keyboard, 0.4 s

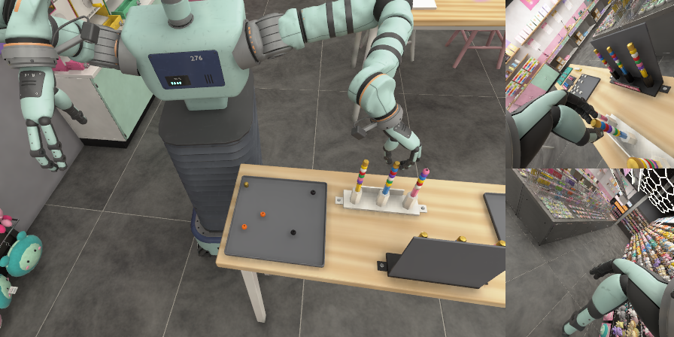R -323 341 348, 0 100 0, -3 0 -100, 81, tips 13 -10 103, 18 89 104, 3 90 105. L 285 603 473, -1 100 0, -91 -1 42, 17, tips 13 -25 104, 20 -54 105, 6 -54 105. Base. Camera 1592, -7 78 62, 100 9 0

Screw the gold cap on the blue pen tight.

L> a1 s1 q25 x12 thumb 0 -2 0 index 0 6 0 middle 0 5 0
